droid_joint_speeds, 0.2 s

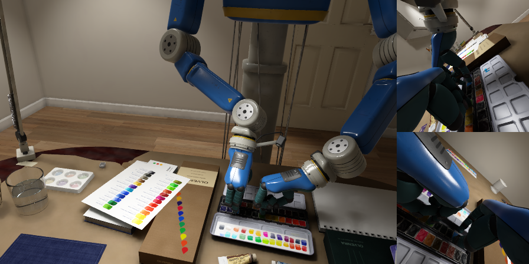R joints 18 12 -54 73 -16 -62 78, 491 -39 30, 0 0 -100, 98 -20 0, 2, tips 16 34 124, 16 59 125, 6 44 74. L joints 28 23 -59 55 113 -31 -92, 491 27 25, 7 -25 -97, -26 93 -26, 0, tips 21 -44 80, 18 -48 124, 7 -44 75. Torso joints 808. Camera 1055 -31 506, -88 -17 -45, -20 98 3

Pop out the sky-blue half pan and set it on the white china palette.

[0.02, -0.04, 0.00, -0.12, -0.02, 0.08, 0.03, 0.98, 0.000, 0.000, 0.000, 0.000, 0.000, 0.000, 0.000, 0.000, 0.000, -0.01, -0.07, 0.05, -0.12, 0.02, -0.03, -0.10, 1.00, 0.000, 0.000, 0.000, 0.000, 0.000, 0.000, 0.000, 0.000, 0.000, 0.000]
